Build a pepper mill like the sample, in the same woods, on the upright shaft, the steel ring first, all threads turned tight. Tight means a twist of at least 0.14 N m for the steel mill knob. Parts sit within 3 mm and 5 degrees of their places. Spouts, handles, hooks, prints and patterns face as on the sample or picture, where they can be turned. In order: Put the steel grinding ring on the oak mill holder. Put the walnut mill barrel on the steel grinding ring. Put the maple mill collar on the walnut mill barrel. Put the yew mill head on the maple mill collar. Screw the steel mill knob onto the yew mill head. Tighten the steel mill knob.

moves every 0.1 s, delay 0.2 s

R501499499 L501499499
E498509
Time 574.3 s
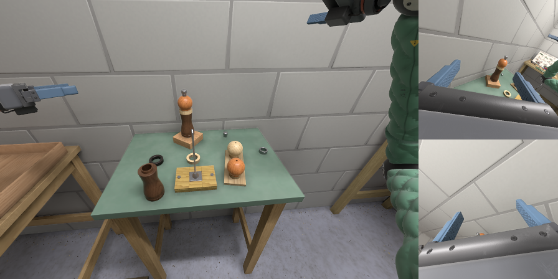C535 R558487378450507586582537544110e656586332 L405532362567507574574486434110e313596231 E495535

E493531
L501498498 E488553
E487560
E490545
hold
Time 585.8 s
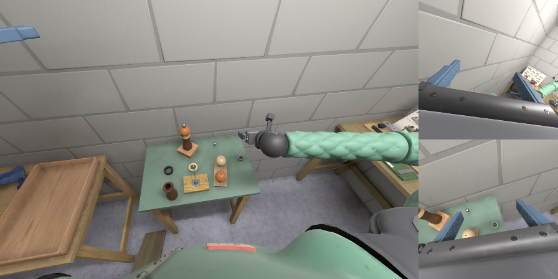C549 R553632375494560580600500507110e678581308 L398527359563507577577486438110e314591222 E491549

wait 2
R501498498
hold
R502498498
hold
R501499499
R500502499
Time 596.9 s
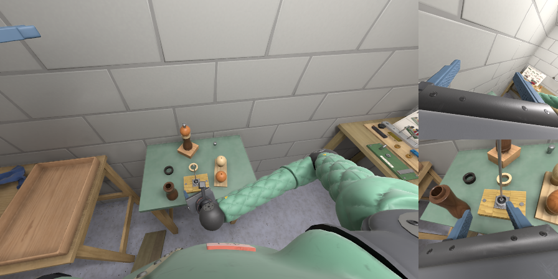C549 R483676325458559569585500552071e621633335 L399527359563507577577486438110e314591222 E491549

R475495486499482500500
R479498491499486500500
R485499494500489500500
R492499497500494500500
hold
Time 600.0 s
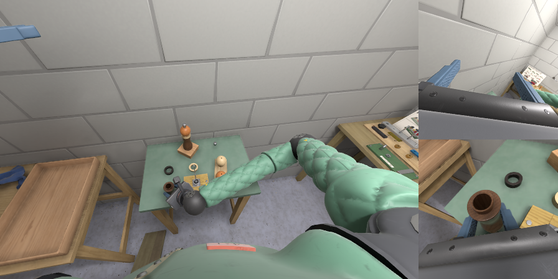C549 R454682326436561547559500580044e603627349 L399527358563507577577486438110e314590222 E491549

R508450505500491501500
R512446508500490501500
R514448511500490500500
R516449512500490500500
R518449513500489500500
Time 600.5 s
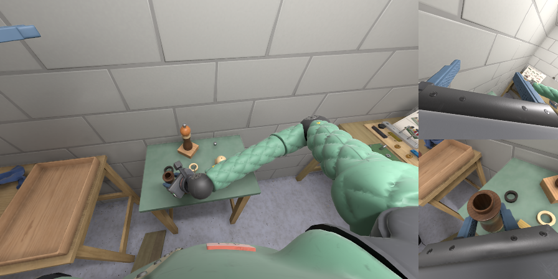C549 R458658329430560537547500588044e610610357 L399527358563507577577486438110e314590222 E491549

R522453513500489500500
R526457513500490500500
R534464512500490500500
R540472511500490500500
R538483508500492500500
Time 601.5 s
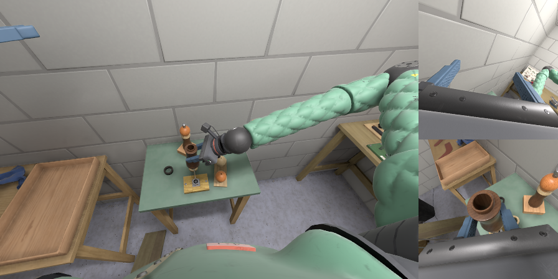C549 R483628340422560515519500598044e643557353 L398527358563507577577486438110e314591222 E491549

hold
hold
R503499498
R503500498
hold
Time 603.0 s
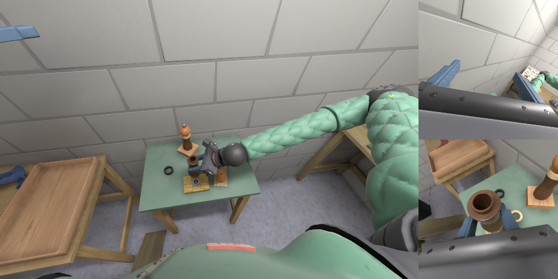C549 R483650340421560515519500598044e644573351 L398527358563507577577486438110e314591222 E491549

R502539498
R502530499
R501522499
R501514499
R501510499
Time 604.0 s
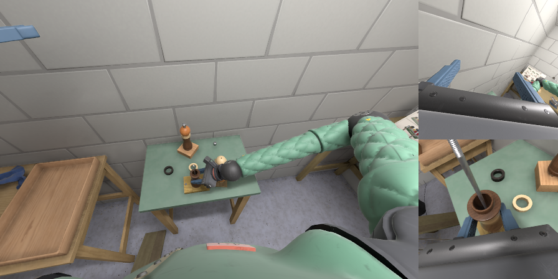C549 R483677340422560515519500598044e642595346 L398527358563507577577486438110e314591222 E491549

hold
hold
R500498500
R499498500
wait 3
R501499499500500500519
hold
hold
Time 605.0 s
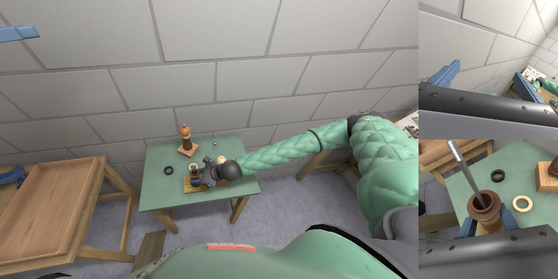C549 R483677340422560515519500598044e641595346 L398527358563507577577486438110e314591222 E491549

hold
hold
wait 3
R511496497 L508511499500502502500
R522494495 L516526499499504503500
R530492494 L524538499499506504500
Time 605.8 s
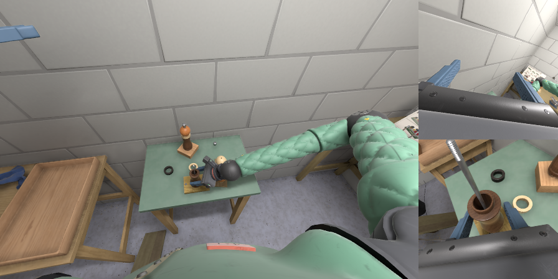C549 R483677340422560515519500598063e641595346 L398527358563507577577486438110e314591222 E491549

R532492494 L528545500499507505500
R533491496500506500500e530495474 L529549500499508506500
R533489499500512501500e533505464 L528550500499508506460
R536487502501515501500e534506459 L528551500498508506500
R537486507501516501500 L528550500498508506500
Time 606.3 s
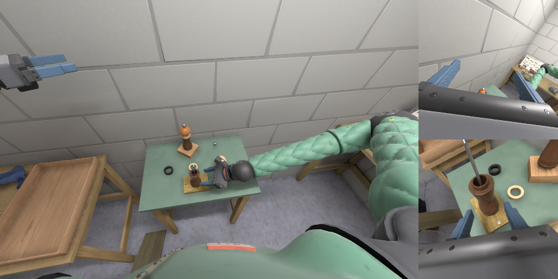C549 R497673338422560518522500598063e654589337 L409548359570513570571491430110e317600224 E491549

R537486509501517501500 L528549500498508506500
R536487510501517501500 L527549501498508506500
R537488511501517501500 L527550501499508506500
R535489511500516502500 L528550501499508505500
R528492509500513501500 L528548501498508505500
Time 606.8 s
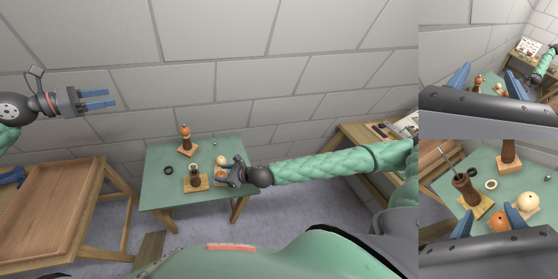C549 R515667342430559541550499587063e671590315 L424576360578523558561496421070e322611228 E491549

R520494506501509501500 L527549501498508506500
R510496503501505500500 L526549501499508506500
R504498500 L527549500499508506500
L527549500498508506500
L526549500498507506500
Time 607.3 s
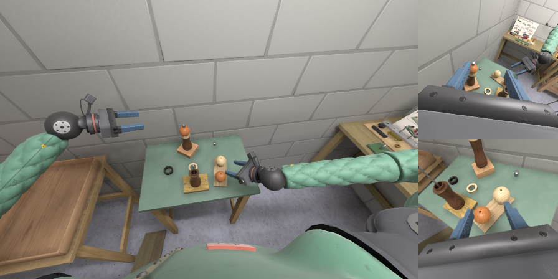C549 R528663347439557555567500575063e678586304 L438603362583532545548499412070e329624235 E491549

L527550500498507506500
L526549500499508506500
L526549501499508506500
L525548501499508505500
L525549500498508505500
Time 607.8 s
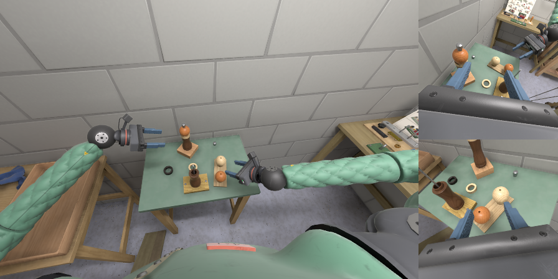C549 R528663347439558555567500574063e678586304 L453631362585542532535501406070e338636242 E491549

L525549500498507506500
L525550500499507506500e525520518
L524549500499508506500e525519517
L523550499499508506500e525517518
L521547500499507506500
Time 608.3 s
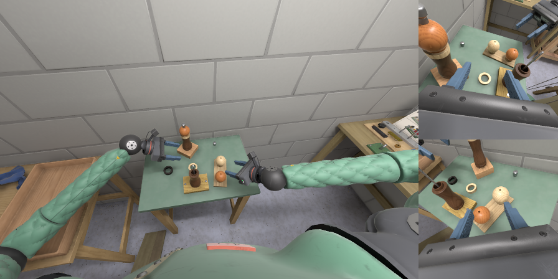C549 R528663346439558555567500574063e678586304 L467658363584551518521501402070e349646250 E491549

L517540499499506505500
L513529499499504503500
L506515499500502502500
L501504499500501501500
L498499499
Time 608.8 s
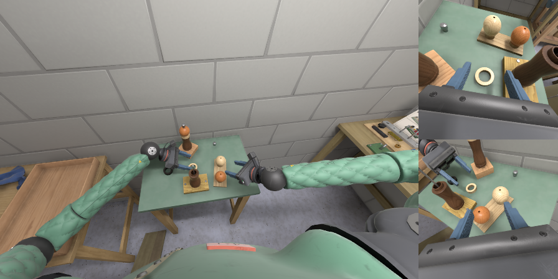C549 R528663346439558555567500574063e678586304 L477681363581559507509500400070e359653257 E491549

hold
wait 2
R499499499 L499498499
R498499499 L498497499
hold
L499498498
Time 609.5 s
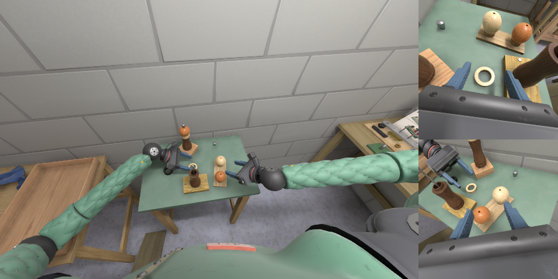C549 R528663346439558555567500574063e678586304 L478683363580559506508500400070e360653257 E491549

hold
hold
L504512500
L507525500
L508527499
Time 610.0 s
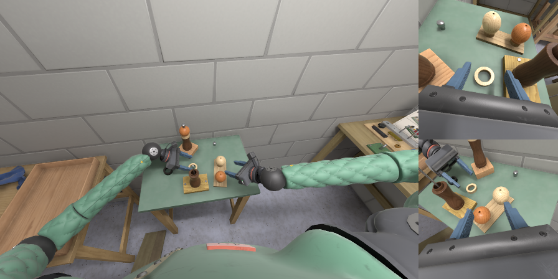C549 R528663346439558555567500574063e678587304 L478682363580559506508500400070e360653257 E491549

L505522499
L503513499
hold
hold
L499498499500500500460
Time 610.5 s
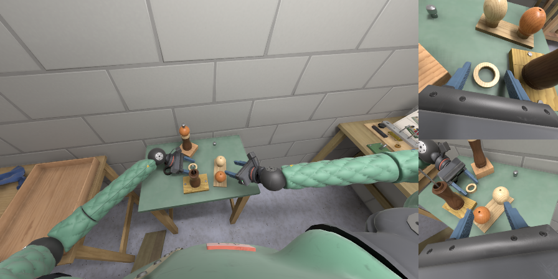C549 R528663346439558555567500574063e678587304 L481694364580559506508500400070e364657257 E491549

L499498499500500500460
L499499499500500500460
L499499499500500500490
L499498499500500500490
L499498499500500500490
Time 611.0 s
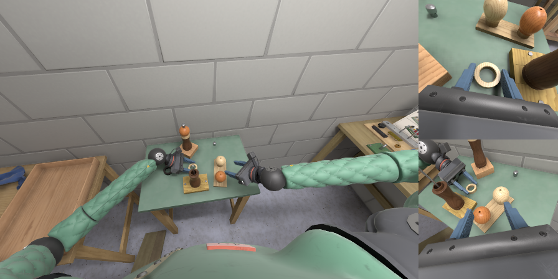C549 R528663346439558555567500574063e678587304 L481694364580559506508500400051e364657257 E491549

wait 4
L500486499500498500500
L500471500500496500500
L499457500501494500500e494495502
R499499498 L500449499501492500500
L501446496500491499500
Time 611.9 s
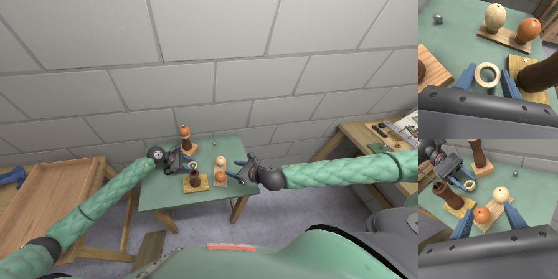C549 R528663346439558555567500574063e678587304 L481686364580560509512500401051e363656257 E491549

L502445495500490499500
L502448492500490500500
L503447488500490500500
L504449481500491500500e499500499
L505453475500491499500
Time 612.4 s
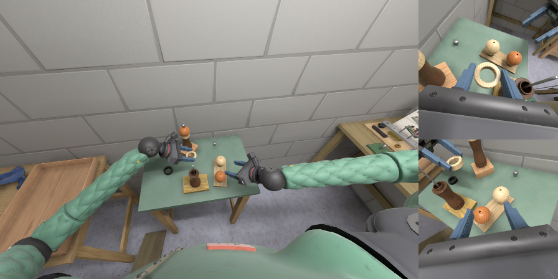C549 R528663346439558555567500574063e678587304 L482658362577560523529500404051e358652257 E491549

L506463466500491499500
L507474460500491500500
L506490463500493500500
L505499471500494500500
L503503484
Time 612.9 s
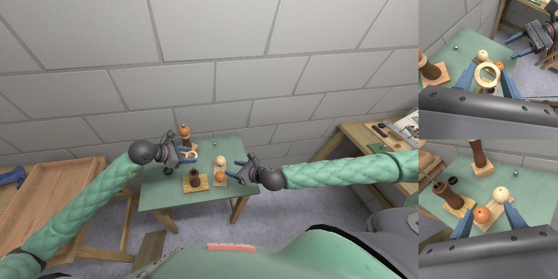C549 R528663346439557555567500574063e678587304 L485639346572560536545500411051e357653251 E491549

L501501494
hold
hold
hold
hold
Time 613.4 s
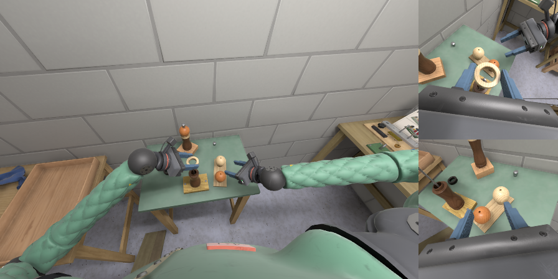C549 R528663347439558555567500574063e678587305 L487640341570560539548500412051e359656245 E491549

L499499497
hold
L499500498
hold
hold
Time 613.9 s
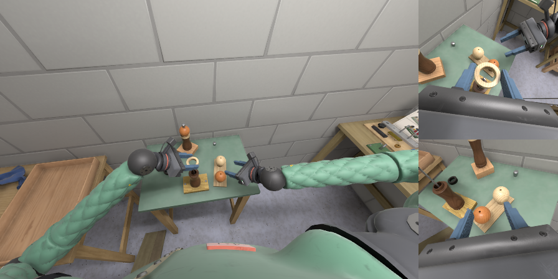C549 R528663347439558555567500574063e678587305 L487640340570560539548500412051e358656245 E491549

hold
L499510499
L498522500
L498534500
L499539500
L499533499
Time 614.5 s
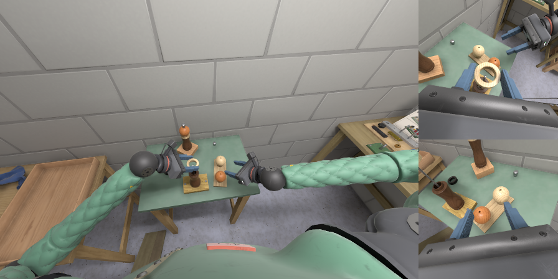C549 R528663346439558555567500574063e678587305 L486645340570560539548500412051e358656242 E491549

L499523498
L499516498
L499511499
L499505499
hold
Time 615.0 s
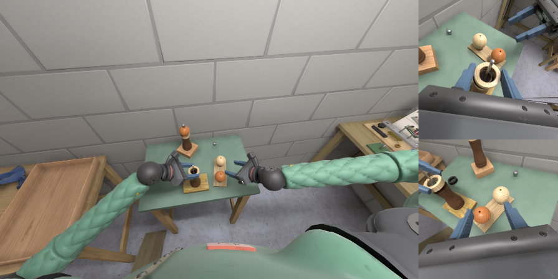C549 R528663347439558555567500574063e678587305 L486661341570560539548500412051e359657235 E491549

hold
hold
L499500500
L499497500
L499496500
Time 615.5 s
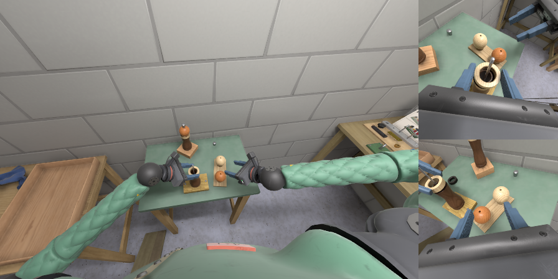C549 R528663347439557555567500574063e677587305 L486661341571559540548501412051e359657234 E491549

L499497500
L499500499
L499502499
L499503499
L499503499
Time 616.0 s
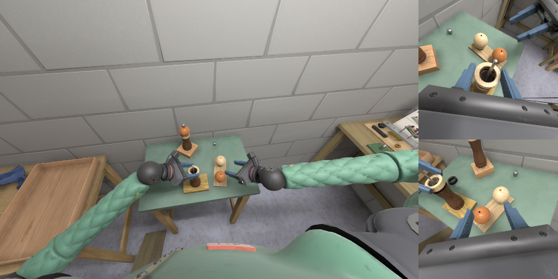C549 R528663347439558555567500574063e678587305 L486661341570560539548500412051e359657235 E491549

hold
L499500499
hold
hold
L499499499500500500514
hold
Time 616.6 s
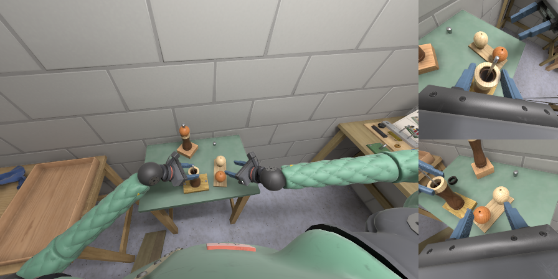C549 R528663347439558555567500574063e678587305 L486663341570560539548500412051e359657234 E491549

hold
hold
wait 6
R493510491499502499514 L489495494
R488521484497504498500 L478492488
R485524483497505497500 L469490483
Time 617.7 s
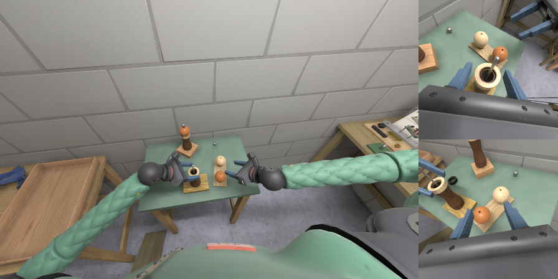C549 R528663347439558555567500574063e678587305 L486663341570560539548500412065e359657235 E491549

R487522486498505497500 L462490481501500499500
R492514491499503498500 L454495483
L450501486501500499500
L449506489500500498500
L450508492
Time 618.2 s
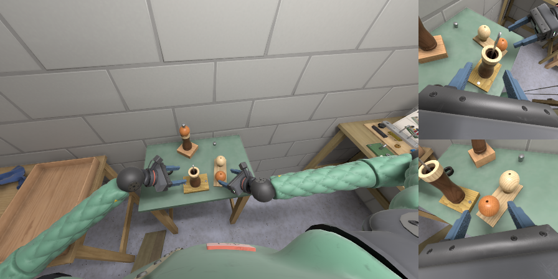C549 R522674340446562557572500569077e671599309 L469659334570559539548500412065e343642223 E491549

L457507496501500499500e470453489
L469505497
L484503499
R500499499 L496500499
hold
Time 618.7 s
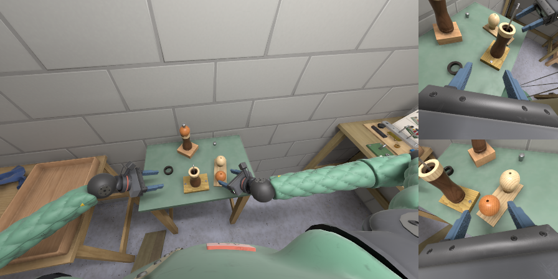C549 R523674340446562556572500569077e671599310 L446663331572557540548500412065e325617214 E491549

hold
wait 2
R501499499
L502499498
hold
R501499499 L501499499
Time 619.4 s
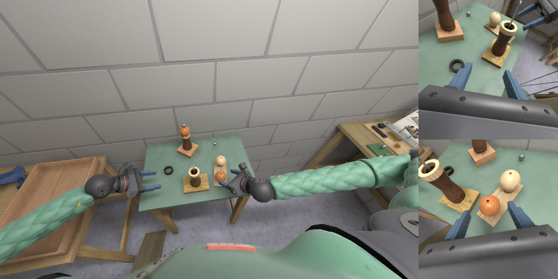C549 R522674340446562556572500569077e671599310 L444663330572557540548500412065e324616213 E491549

hold
hold
R496506504
R491513509
R487520513
R485523514
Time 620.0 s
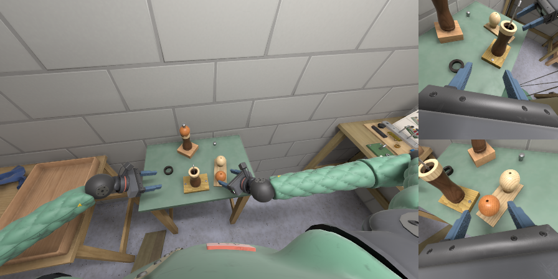C549 R522675341446562557572500569077e670600311 L445663330572557540548500412065e324616213 E491549

R489521511
R494515506e489508510
R498507502
R500502499
hold
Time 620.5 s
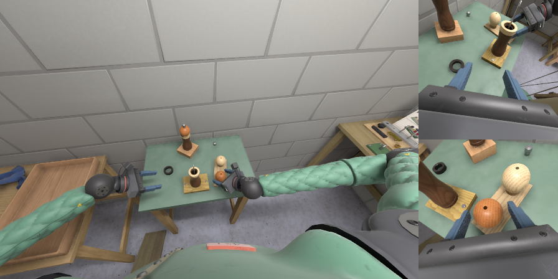C549 R516686347446562556572500569077e663607315 L445663330572557540548500412065e325616213 E491549

R501499499500500500460
R501499500500500500460
R501499500500500500460
R501499499500500500460
R501499499500500500490
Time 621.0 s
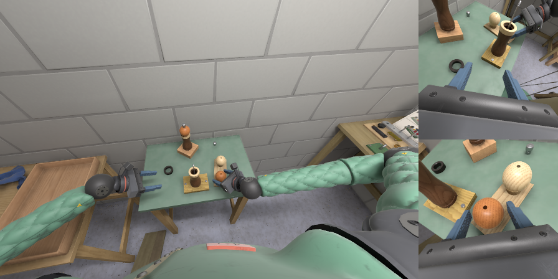C549 R516687347446562556572500569063e663607316 L445663330572557540548500412065e324616213 E491549

R500499499500500500490
R500499499500500500490
hold
R501499499
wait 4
R501489499
R500477499500499500500
R495466498500494500500
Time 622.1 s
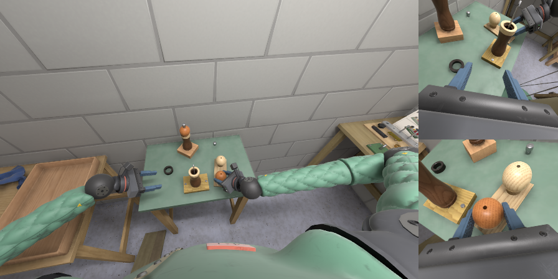C549 R516686347446562556572500569056e663607316 L445663330572557540548500412065e325616213 E491549

R488460497500489500500
R482455497500486500500
R477453496500485500500
R475455495500485500500
R474455494500484501500
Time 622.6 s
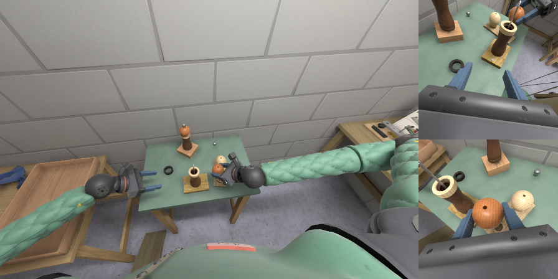C549 R510667346437563547560500580056e664597321 L445663330572557540548500412065e324616213 E491549

R473455493500484501500
R472457493500485500500
R467461491500485500500
R464467491500485500500
R468477492500488500500
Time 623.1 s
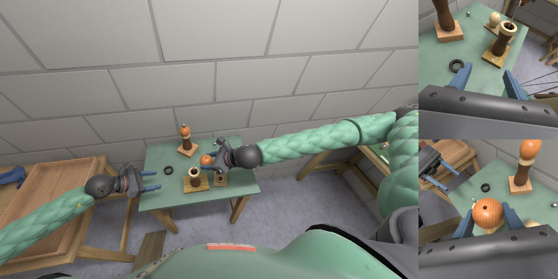C549 R495644343427562527535500594056e658580336 L445663330572557540548500412065e324616213 E491549

R475486494500491500500
R487494495500495500500
hold
hold
hold
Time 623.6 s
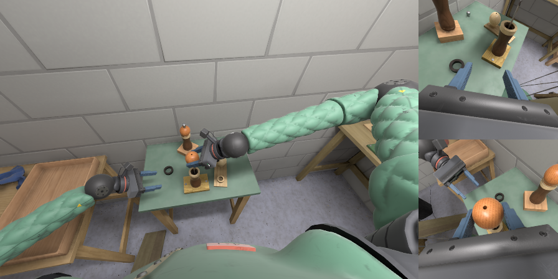C549 R483636340424563515519500598056e645569350 L445663330572557540548500412065e325616212 E491549

hold
hold
R500499500
hold
hold
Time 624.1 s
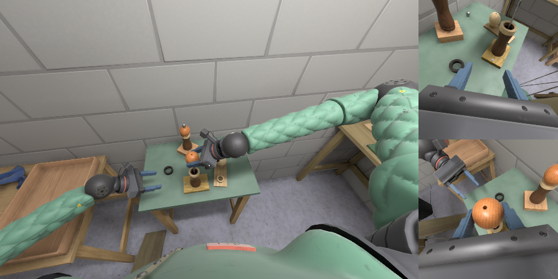C549 R482636340423563515519500598056e645569351 L445663330572557540548500412065e325616213 E491549

hold
R502505499
R501510499
R501512499500500501500
R501511499
R501514499
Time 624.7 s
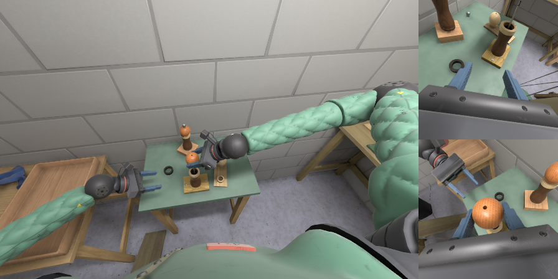C549 R482638340423562515519500598056e645571351 L445663330572557540548500412065e325616213 E491549

R501517499
R502521499
R502524499
R501522498
R501519499
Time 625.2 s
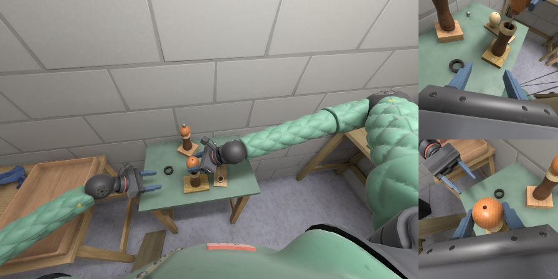C549 R482647340423562515519500598056e644578349 L445663330572557540548500412065e325616213 E491549

R501515499
R501511498
R501504499
hold
R501499499
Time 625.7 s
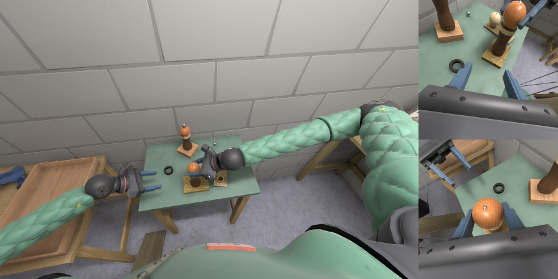C549 R482657340423562515519500598056e644585347 L445663330572557540548500412065e325616212 E491549

hold
hold
hold
R502498499
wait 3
R501499499500500500515
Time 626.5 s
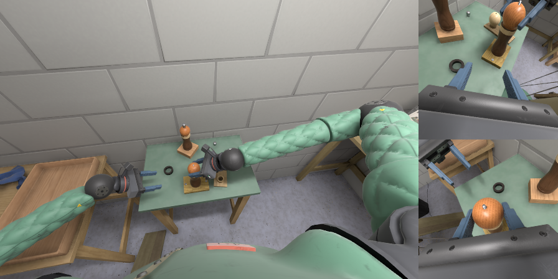C549 R483658340423562515519500598056e644585347 L445663330572557540548500412065e325616213 E491549

hold
hold
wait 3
R513494496
R525490494
R531488493
